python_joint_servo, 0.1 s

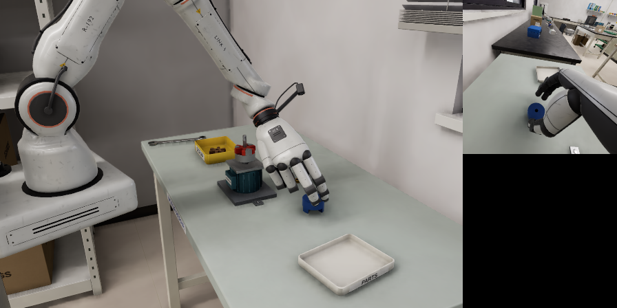R joints 15 30 117 -83 56 154, 548 -307 859, 34 -24 -91, -53 -85 2, 66, tips 21 23 177, 34 110 178, 9 111 178, -14 57 93, -31 56 84. Torso joints 526. Camera -153 -892 1314, 57 73 -37, 78 -62 -4
arm.servo_j([0.265, 0.516, 2.035, -1.442, 0.975, 2.694])
arm.gripper.move(0.066)
arm.move_thumb(0.021, 0.023, 0.177)
arm.move_index(0.034, 0.110, 0.178)
arm.move_middle(0.009, 0.111, 0.178)
arm.move_ring(-0.014, 0.057, 0.093)
arm.move_little(-0.031, 0.056, 0.084)
torso.move(0.526)

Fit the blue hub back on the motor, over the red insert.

arm.servo_j([0.264, 0.521, 2.034, -1.444, 0.975, 2.699])
arm.move_middle(0.009, 0.111, 0.177)
arm.move_ring(-0.014, 0.057, 0.094)
arm.move_little(-0.030, 0.056, 0.085)
